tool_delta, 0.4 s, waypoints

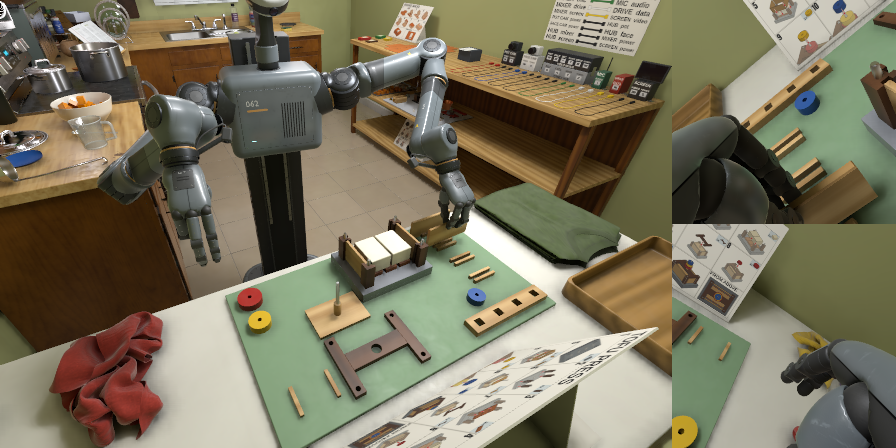R -241 419 516, 0 100 0, 31 0 -95, 96, tips 16 -12 122, 29 106 123, 6 107 124, -13 40 66. L 310 575 773, 0 100 0, -47 0 88, 3, tips 16 -36 123, 24 -55 125, 6 -55 125, -13 -42 56. Camera 672, 0 60 80, 100 0 0

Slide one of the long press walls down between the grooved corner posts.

R500500500t500501500i500500500m500500500r500500500 L543485426490499500497t502480492i499511496m500510495r500500500
